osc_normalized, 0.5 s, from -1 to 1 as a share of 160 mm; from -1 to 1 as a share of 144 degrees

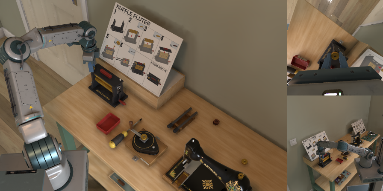R 611 -140 148, 0 0 -100, 99 -12 0, 24. Base. Camera -594 -313 1305, 66 -4 -75, -6 -100 0

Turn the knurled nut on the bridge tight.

[0.000, 0.000, 0.000, 0.000, 0.002, -0.393, 1.00, 0.000, 0.000, 0.000]
